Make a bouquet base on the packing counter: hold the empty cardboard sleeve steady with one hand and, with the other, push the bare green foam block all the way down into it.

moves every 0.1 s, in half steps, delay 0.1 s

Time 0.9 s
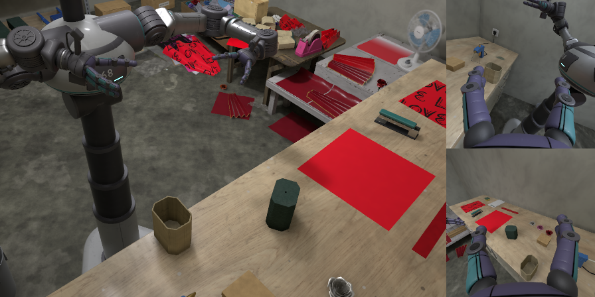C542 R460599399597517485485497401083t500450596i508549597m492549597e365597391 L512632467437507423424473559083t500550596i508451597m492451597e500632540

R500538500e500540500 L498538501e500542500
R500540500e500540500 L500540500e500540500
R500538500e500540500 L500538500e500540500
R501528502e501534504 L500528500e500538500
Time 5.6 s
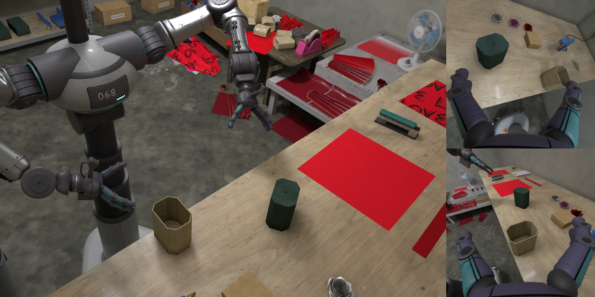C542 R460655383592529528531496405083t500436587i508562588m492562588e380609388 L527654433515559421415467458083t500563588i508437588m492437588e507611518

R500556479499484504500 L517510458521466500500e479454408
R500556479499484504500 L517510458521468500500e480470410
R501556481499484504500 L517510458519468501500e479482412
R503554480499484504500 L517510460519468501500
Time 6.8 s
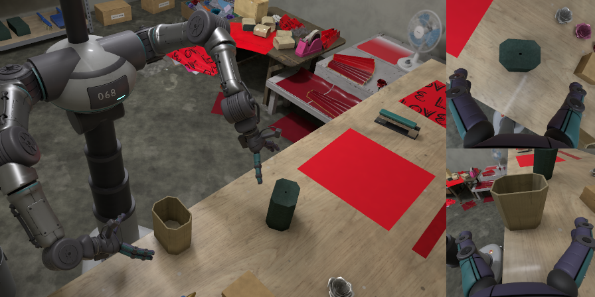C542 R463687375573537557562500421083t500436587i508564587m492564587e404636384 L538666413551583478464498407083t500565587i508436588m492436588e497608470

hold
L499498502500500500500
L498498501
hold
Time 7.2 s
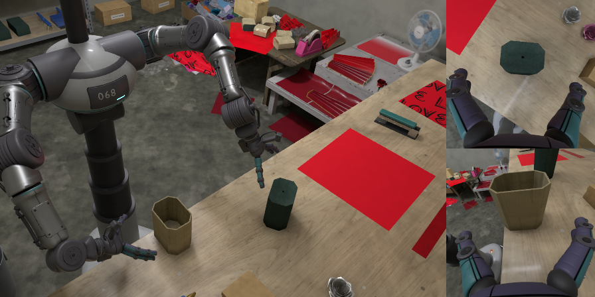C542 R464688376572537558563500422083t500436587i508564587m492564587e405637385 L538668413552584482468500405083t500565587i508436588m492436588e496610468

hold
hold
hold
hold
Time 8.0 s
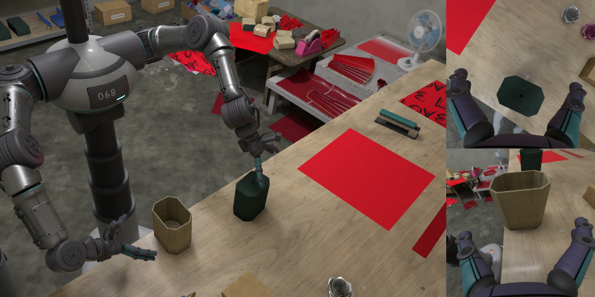C542 R464688376572537558562500422083t500435587i508564587m492564587e405637385 L538668413551584481465500406083t500564587i508437588m492437588e496609468

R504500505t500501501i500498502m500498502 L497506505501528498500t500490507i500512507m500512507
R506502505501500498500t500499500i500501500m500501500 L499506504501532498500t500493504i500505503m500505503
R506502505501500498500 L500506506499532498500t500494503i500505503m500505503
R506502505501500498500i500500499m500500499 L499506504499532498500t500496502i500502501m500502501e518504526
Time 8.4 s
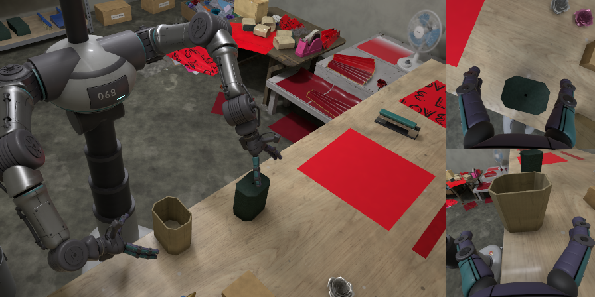C542 R465688377573536558562500422083t500436587i508563588m492563588e406638385 L538669414548583472447502415083t500555594i508448595m492448595e499608472

R508500506503500497500 L499506504501530498500t500487504i500510503m500510503
R509502508503500497500 L499506504501530498500t500499500i500502501m500502501
R509502508503500497500 L500506506501532496500t500498501i500503501m500503501
R509502508503500495500i500501500m500501500 L500506506501532496500t500504499i500497499m500497499
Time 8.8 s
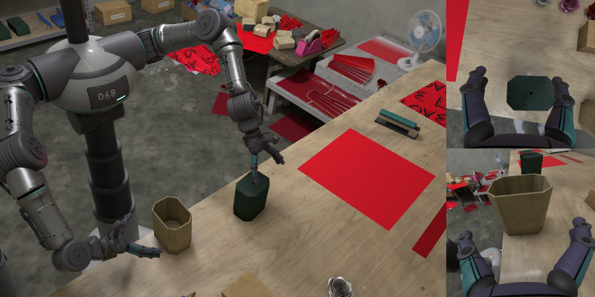C542 R467689378574533559562500422083t500436587i508562588m492562588e406639385 L538670414542582461429503430081t500546597i508454597m492454597e502609477

R509502508503500495500 L499504504501530498500
R509504510503500497500 L499504504501530498500
R511504509503500497500 L499506504499532498500i500499500m500499500
R510502507 L499506504499532498500
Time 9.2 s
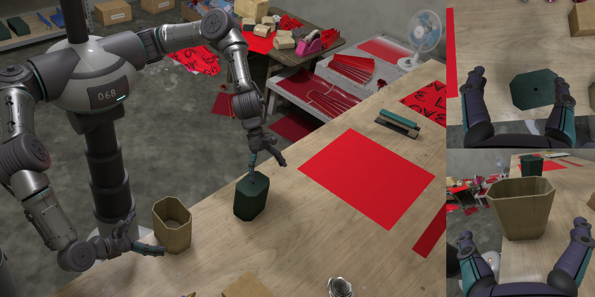C542 R469689380575529560562500422083t500436587i508563588m492563588e407641386 L537672415534582453415506448083t500549596i508451597m492451597e505611482

R510502507501500498500 L499506504501532498500
R509502510503500497500 L499506504501532498500
R509502510 L499506504501532498500
R509502508501500498500 L499504504501532496500
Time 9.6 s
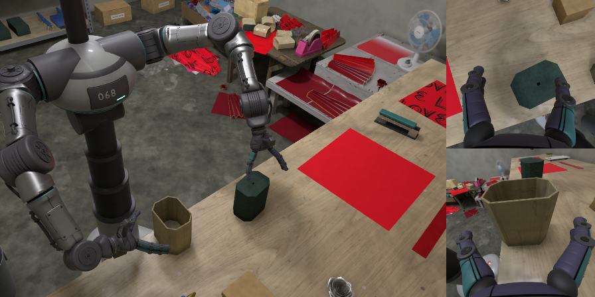C542 R471690382575527560562500422083t500436587i508563588m492563588e409643386 L537673416523581446405507470083t500550596i508451597m492451597e509617487

R508504506 L499506504501532496500
R508502506 L499506504501530498500
R509502508499500498500 L499506504501530498500
R509502508501500498500 L499504504501532498500
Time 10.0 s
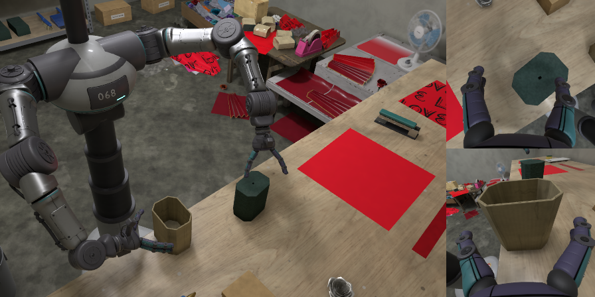C542 R473691383575526560562500422083t500436587i508563588m492563588e410644387 L537674417512581443401510493083t500550596i508451597m492451597e512622490

R508502506 L499504504501532498500
R506502507 L499506502501532498500
R506502507 L499506502499532496500
R506502507 L499506504499532496500
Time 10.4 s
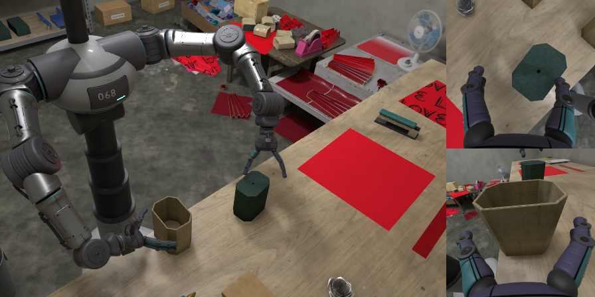C542 R475691385576524561562500422083t500436587i508563588m492563588e411645387 L537676418500582442402512516083t500550596i508451597m492451597e513627491

R506502507 L501504504501532498500
R506502505 L501504502501532498500
R507500504 L499506502501532498500
R506500507 L499506502501532496500
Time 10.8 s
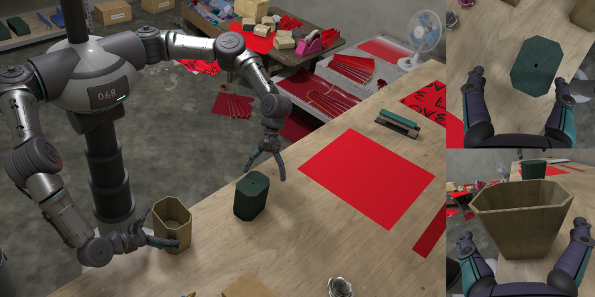C542 R476692386576524561562500422083t500436587i508563588m492563588e412645388 L537677418488582444409514539083t500550596i508451597m492451597e513631489

R506502505 L499506502501530496500
R505502503 L494518495501526498500
R503500503 L492530486501522498500
R503500503 L491534482
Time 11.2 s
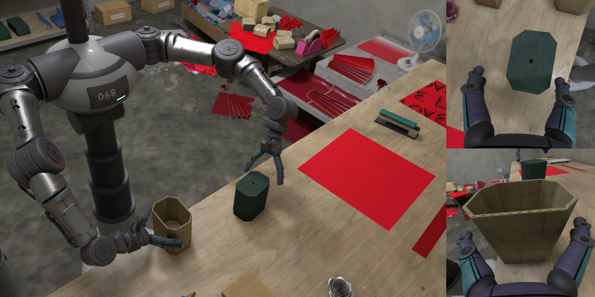C542 R477692387576524561563500422083t500436587i508563588m492563588e413646389 L536679418478583448420515558083t500550596i508451597m492451597e512635484

L491530482500504500500
R501500502 L493520490
hold
L500500500
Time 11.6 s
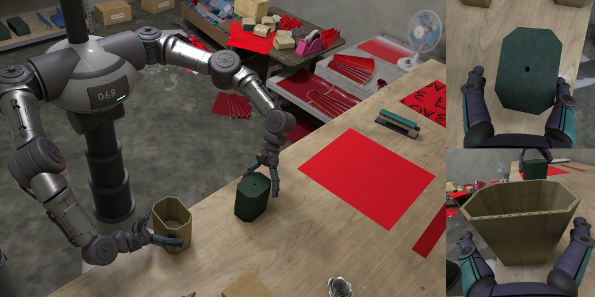C542 R478692387576524561562500422083t500436587i508563588m492563588e413646389 L534686415475583450424516563083t500550596i508451597m492451597e510639478

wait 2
Lt500498500i500502500m500502500
Rt500504503i500496503m500496503 Lt500494500i500505500m500505500
Rt500507505i500493505m500493505 Lt500491500i500508500m500508500
Rt500510506i500490506m500490506 Lt500490500i500510500m500510500
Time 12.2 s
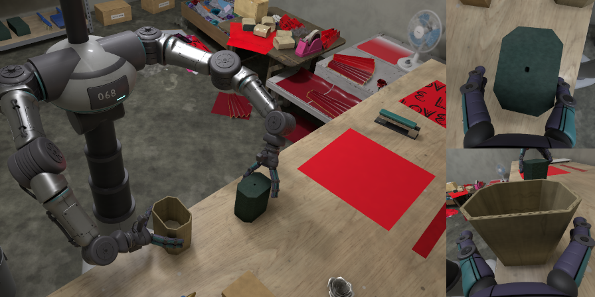C542 R478692387576524561562500422083t500437588i508563588m492563588e413646389 L534686415476583450423516562083t500547596i508453597m492453597e510639478

Rt500508505i500491505m500491505 Lt500490500i500511500m500511500
Ri500495502m500495502 Lt500492500i500511500m500511500
Rt500503502i500497502m500497502 Li500511500m500511500
Rt500504502m500498501 Lt500502501i500501500m500501500
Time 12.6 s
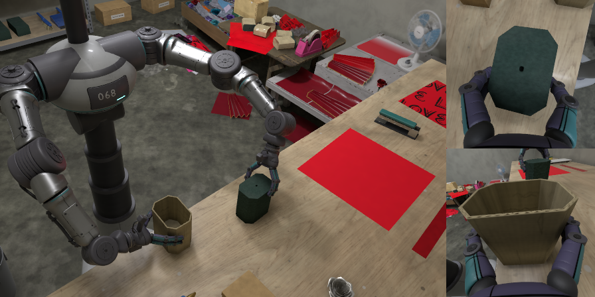C542 R478692387576524561562500422083t500445593i508554594m492553594e413646389 L534686415476583450423516562062t500538596i508464597m492464597e510639478

Lt500500501
Rt500504502i500496502m500497502 Lt500496501i500503500m500503500
Ri500495502m500496502 Lt500495500i500504500m500505500
Lt500495500i500505500
Lt500495500i500505500m500505500
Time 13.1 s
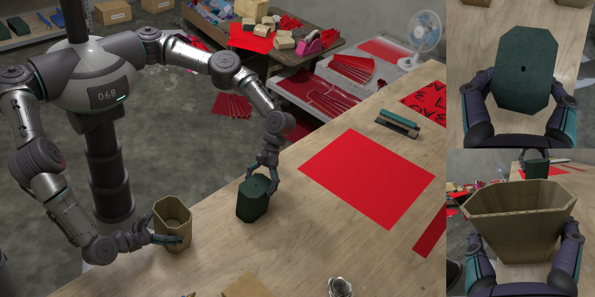C542 R478692387576524561562500422083t500446594i508553594m492553595e413646389 L534686415476583450423516562061t500538597i508466597m492466597e510639478

L500496500
L500474500t500495500
L498448501
L496424499500498500500e504462515
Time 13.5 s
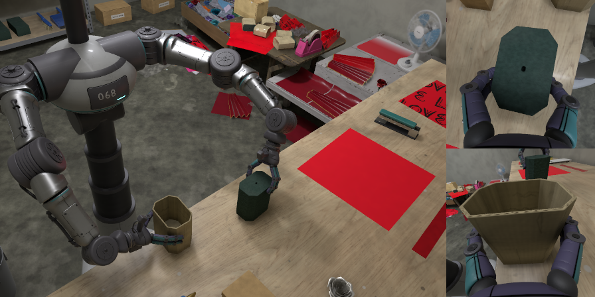C542 R478692387576524561562500422083t500446594i508553594m492553595e413646389 L534682415476583450423515562059t500538596i508468597m492467597e510638478

L489406497500492500500e506456521
L474410491500480500500e505444530
L461424487500470500500e501442533
L452452485500464500500t500494500i500505500m500505500
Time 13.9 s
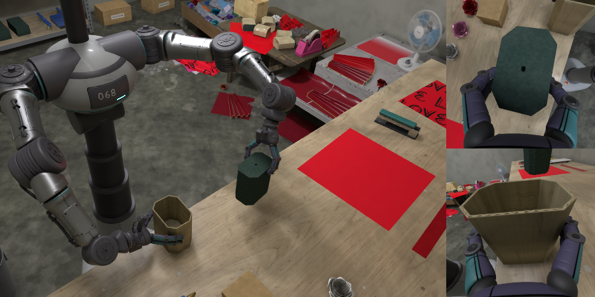C542 R478692387576524561562500422083t500446594i508553594m492553595e413646389 L531664413481583447418516554058t500537596i508468597m492468597e511628483

L449476482498462501500
L449490482499462502500
L447492482501462502500
L447492482500462500500
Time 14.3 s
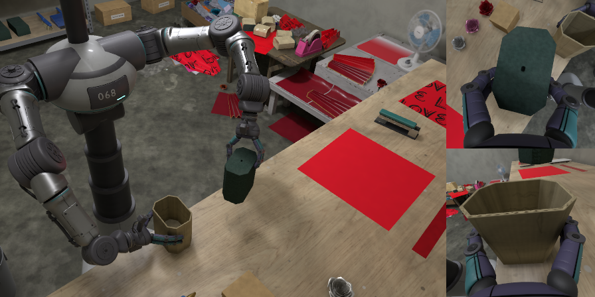C542 R478692387576524561562500422083t500446594i508553594m492552595e413646389 L520659409496583444406515530056t500536596i508469597m492469597e510618487

L448492480500460500500
L448492480500460500500e464454471
L449492482501460502500
L449492482499460502500
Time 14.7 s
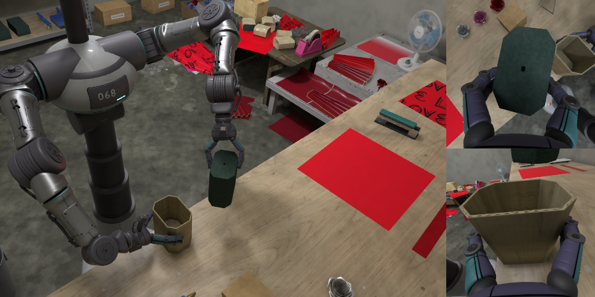C542 R478692387576524561562500422083t500446594i508553594m492553595e413646389 L509657405512583445401516502055t500536596i508470597m492469597e504607483

L448492480498460501500
L448492480500462500500
L448492480500462500500t500494500i500504500m500505500
L448492480500460500500
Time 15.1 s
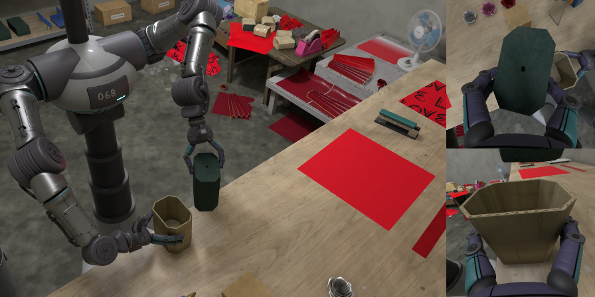C542 R478692387576524561562500422083t500446594i508553595m492552595e413646389 L498656400527583451405515474054t500535596i508470597m492470597e492599474

L448490480501460502500e444492458
Rt500505502i500498501m500498501 L448490480499460502500e447500461
L450492479498462501500e445504462
L451492481500464500500
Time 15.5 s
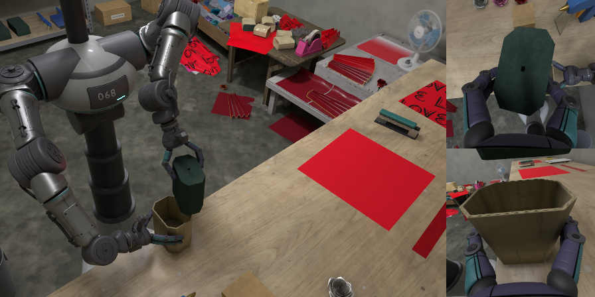C542 R478692387576524561562500422083t500446594i508553594m492553595e413646389 L487654396540583461416515447053t500534596i508470597m492470597e479596465

L455496482500466500500
L468512489500476500500
L482524495500488500500
L495518497500496500500
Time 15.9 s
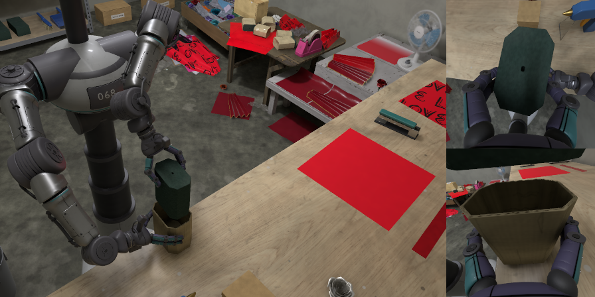C542 R478692387576524561562500422083t500446594i508554594m492553595e413646389 L479655393547583470429515431052t500534596i508471597m492471597e469599457

hold
L500500500
hold
L499500502
L498504501501498498500
L498508499501496496500t500495501i500505500m500505500
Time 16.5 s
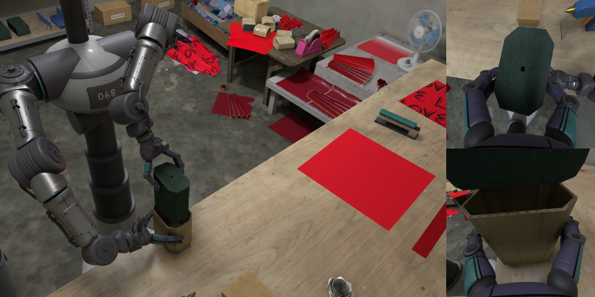C542 R478692387576524561562500422083t500446594i508554594m492553595e413646389 L479657393547583470430515430052t500534596i508471597m492471597e468600456

L498512501
L501514502499498498500
L500516500
L500516500
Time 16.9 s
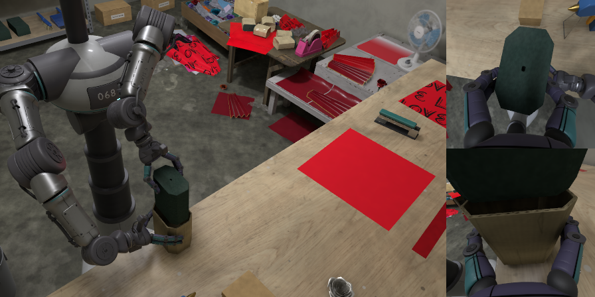C542 R478692387576524561562500422083t500446594i508554594m492553595e413646389 L479659393550582472432517429051t500534597i508472597m492472597e466601455

L500514500
Rt500503502i500496502 L500514500
L500510500
hold
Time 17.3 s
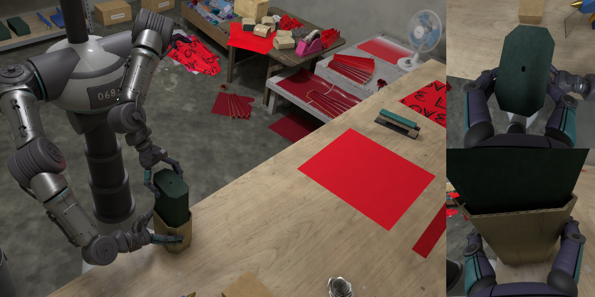C542 R478692387576524561562500422083t500446594i508554594m492553595e413646389 L478662392550582472432517429050t500534597i508473597m492472597e466602454

hold
Rt500506502i500495502m500495502 Lt500496500i500502500m500502500
Rt500511504i500491503m500492503 Lt500499500i500501500m500501500
Rt500512504i500490504m500491503 Lt500501500i500499500m500499500
Rt500512504i500490504m500490504
Lt500501500i500499500m500499500
Lt500501500i500499500m500499500
Lt500503500i500497500m500497500
Lt500506500i500491500m500491500
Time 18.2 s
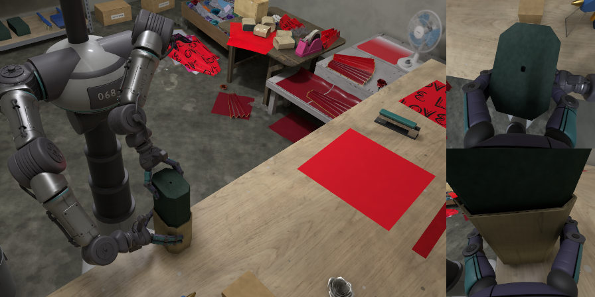C542 R478692387576524561562500422083t500447594i508552595m492552595e413646389 L479663392550582472432517429054t500536596i508471597m492470597e466603454

Lt500509499i500487499m500488499
Lt500506500i500490500m500491500
Lt500502500i500495500
Lt500499500i500499500
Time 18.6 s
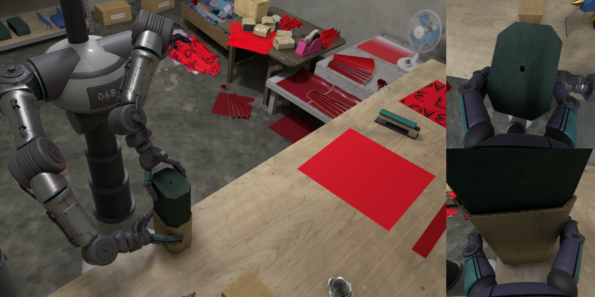C542 R478692387576524561562500422083t500447594i508552595m492552595e413646389 L479663392550582472432517429073t500544596i508460597m492460597e466603454

Rt500509504i500493503m500493503
Rt500507503m500494502
Rt500506503i500495502m500495502 L501496502
Rt500508503i500494502m500494502 L501480502
Rt500512504i500492503m500492503 L500464500
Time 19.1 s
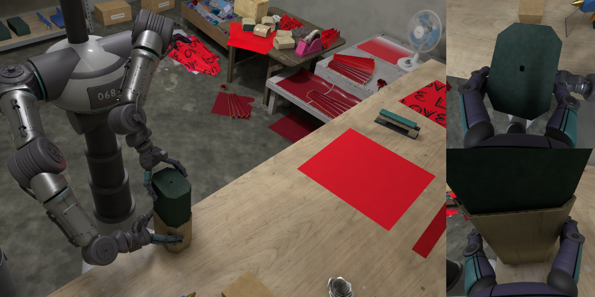C542 R478692387576524561562500422083t500446594i508552595m492552595e413646389 L479662392550582472432517429073t500543596i508459597m492458597e466602454

Ri500491503 L501456498501504502500e514488513
Rm500491503 L503458497499506502500
L508474493497510505500
L509488489495514506500
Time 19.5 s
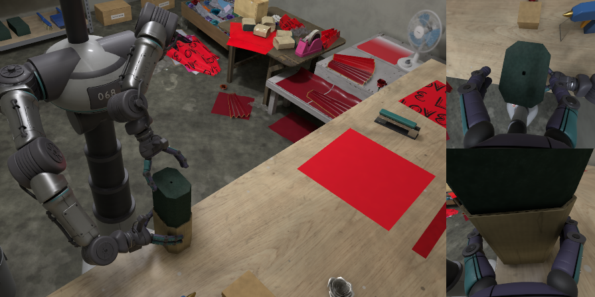C542 R478692387576524561562500422083t500447594i508552595m492551595e413646389 L479654392548582470429515431073t500543596i508459597m492458597e468600456

Rt500507503i500495502m500495502 L509494489495514506500
Rt500505503i500497502m500497502 L506496492495512506500
Rt500504502i500498501m500498501 L503498497
Rt500506503i500496502m500496502
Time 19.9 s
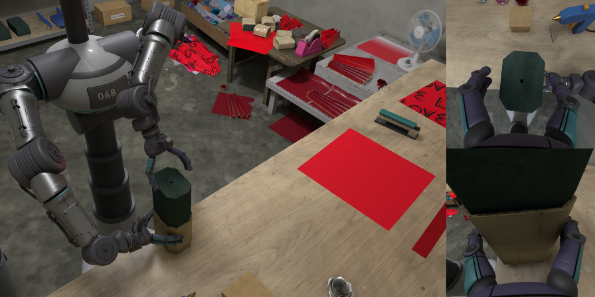C542 R478692387576524561562500422083t500447594i508553595m492552595e413646389 L481653390541583463423510437073t500543596i508459597m492458597e471599458

Rt500510504i500492504m500492503
Rt500512504i500490504m500490503 L500500500
Rt500513504i500489504m500489504 Lt500498500i500501500m500501500
L500500500500502500500t500494500i500505500m500505500
Lt500491500i500508500m500508500
Lt500490500i500511500m500510500
